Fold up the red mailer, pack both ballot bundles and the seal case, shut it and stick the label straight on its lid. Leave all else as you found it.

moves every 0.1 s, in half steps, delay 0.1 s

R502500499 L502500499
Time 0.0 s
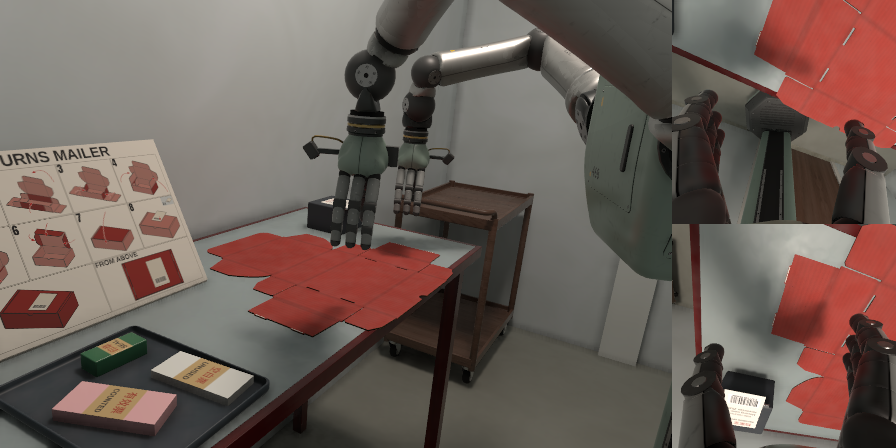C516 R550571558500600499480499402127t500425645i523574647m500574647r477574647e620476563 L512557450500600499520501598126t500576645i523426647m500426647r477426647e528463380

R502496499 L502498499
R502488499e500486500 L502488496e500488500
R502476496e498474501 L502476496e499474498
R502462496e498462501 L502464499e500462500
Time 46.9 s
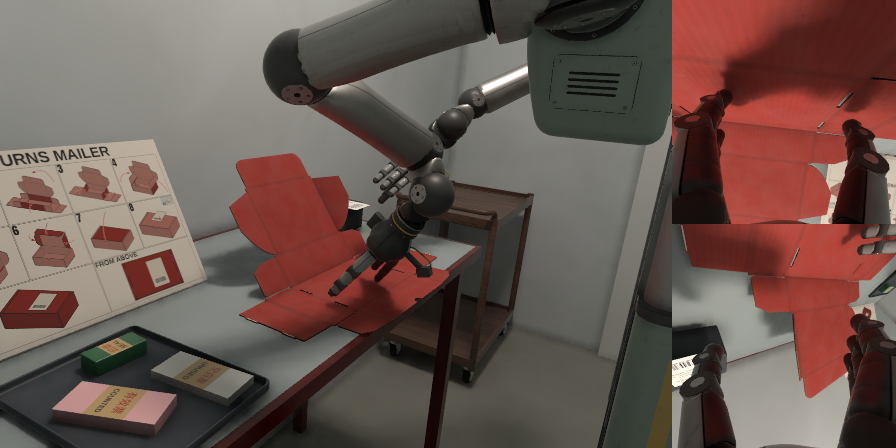C516 R535564549434570474490457410127t500424645i523574646m500574646r477574646e649478580 L516592482455582536443505418126t500574645i523440651m500426647r477426647e486496432

R587544489496530476500 L469496518477500473500
R582542484497530477500 L470498517479500472500i500494497
R577540476497530477500 L470502517479500472500
R567536463497528477500 L470502515479500472500
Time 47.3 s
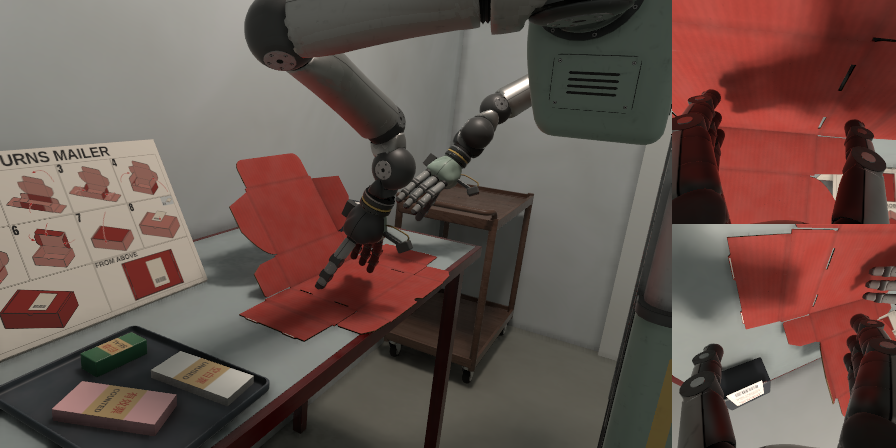C516 R554573547443581486462459417127t500424645i523574646m500574646r477574646e657476577 L509591486472594521444502417126t500576645i523428647m500426647r477426647e481486427

R559536451496528476500 L470504515479500472500i500499500
R546532435496530476500e463520516 L475520513483500475500
R536528421496530476500e435532521 L482536510488500481500
R527526412496530476500 L491542504493500490500
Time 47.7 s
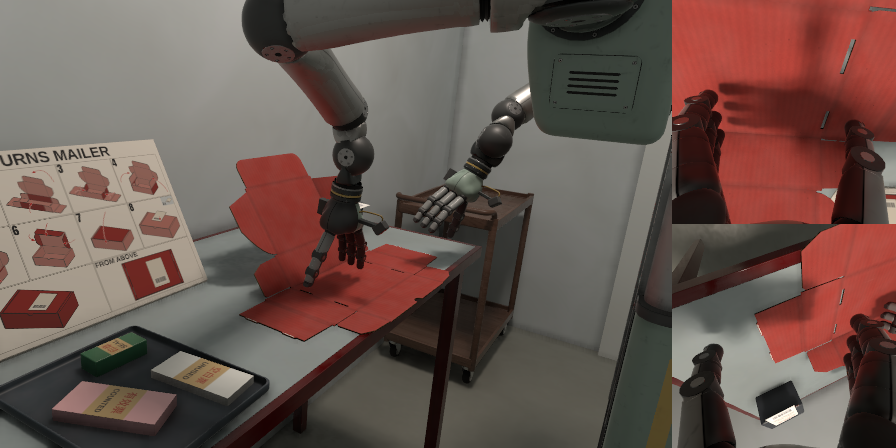C516 R567581537456589494438465430127t500424645i523574646m500574646r477574646e655478578 L503592489491599507444500417126t500576645i523426647m500426647r477426647e481485427

R525526406496528476500 L496538500
R521524413498526479500 L501524497
R519522422498526481500 L500518496e504502509
R516522426498526479500 Lt500498500e503502507
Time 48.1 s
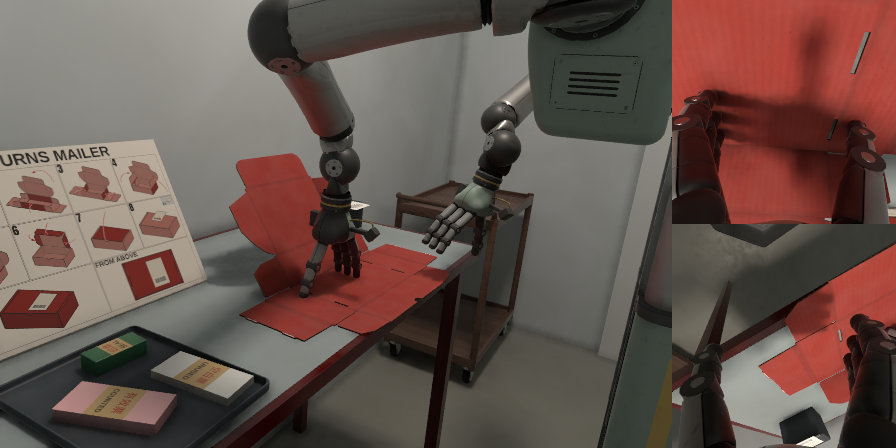C516 R573586518470596499420475445127t500424645i523574646m500574646r477574646e632489582 L502598490496600504444501417126t500577644i523425646m500426647r477426647e483488429

R516520426498524479500
R517520428498524479500 Lt500497501
R517522423498526479500e341542423
R519524418498528479500e336520407 Lt500496502i500502501
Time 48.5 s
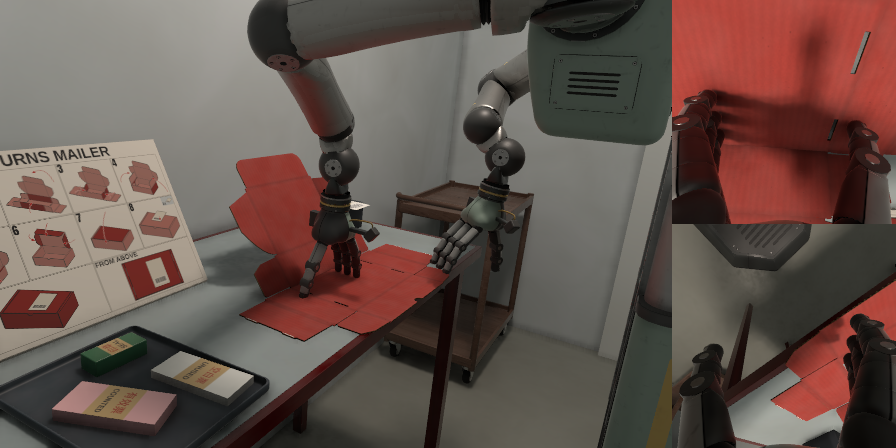C516 R577590502484599500409486461127t500424645i523574646m500574646r477574646e597502574 L502598490497600504444501417126t500578644i523425646m500426647r477426647e483487429

R516520426498526481500e361502410
R514516442499520483500e405496430
R509510466500512489500e450496459 Lt500495502
R505506487e481498486
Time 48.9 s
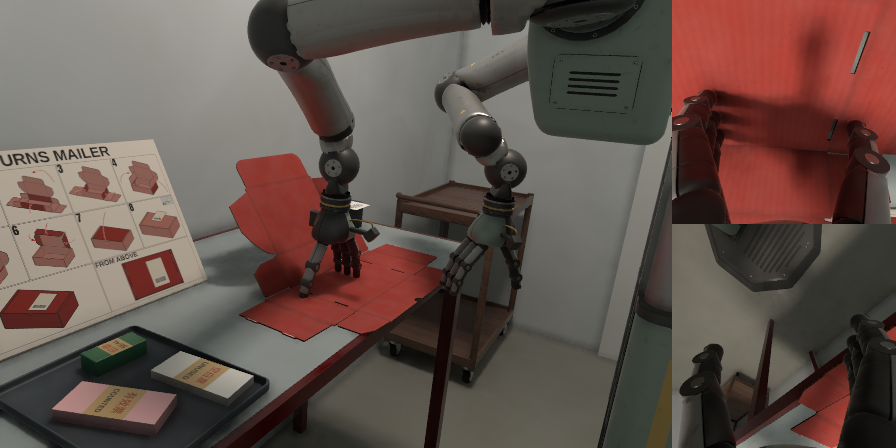C516 R581594487498600500402498478127t500424645i523574646m500574646r477574646e569505557 L502598490497600503444501417126t500577644i523425646m500426646r477426647e483487430

Re496498500 Lt500495503
Li500503501
Lt500494503
Li500503501
